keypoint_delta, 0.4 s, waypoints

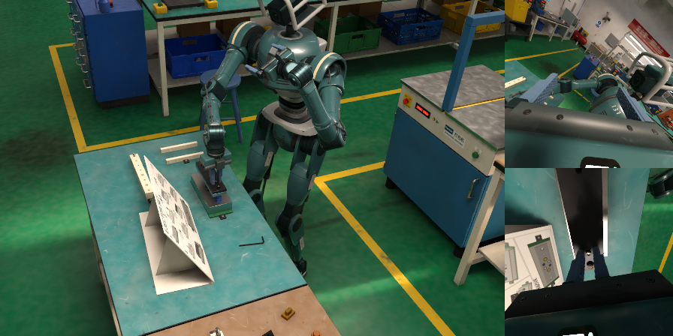R -95 1240 1627, 0 100 -1, 87 1 50, 17. L 59 759 1685, -56 11 82, 72 -41 55, 110. Base. Camera 1367, 2 59 81, 100 -4 0

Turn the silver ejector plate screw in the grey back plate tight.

R500500500524500483477501518 L500500500 B500500500
